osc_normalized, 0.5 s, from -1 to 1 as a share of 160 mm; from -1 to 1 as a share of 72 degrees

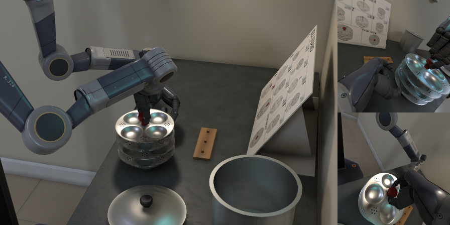R 415 77 150, 0 0 -100, -51 86 0, 15, tips 13 25 124, 16 65 125, 7 45 63, -10 43 56, -22 41 51. L 434 177 64, -15 -85 -50, -98 17 0, 34, tips 15 -13 124, 14 -80 125, 6 -44 74, -10 -41 66, -22 -39 59. Base. Camera 719 -976 884, -18 81 -55, 98 20 -3

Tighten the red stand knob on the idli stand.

[-0.001, 0.004, -0.007, 0.002, 0.002, -0.338, 1.00, 0.007, 0.003, -0.005, 0.000, 0.000, 0.000, 0.000, 0.000, 0.000, 0.000, 0.000, 0.000, 0.000, 0.000, 0.000, 0.000, 0.000, 0.000, 0.000, 0.000, 0.000, 0.29, 0.000, 0.000, 0.000, 0.000, 0.000, 0.000, 0.000, 0.000, 0.000, 0.000, 0.000, 0.000, 0.000, 0.000, 0.000, 0.000, 0.000, 0.000]
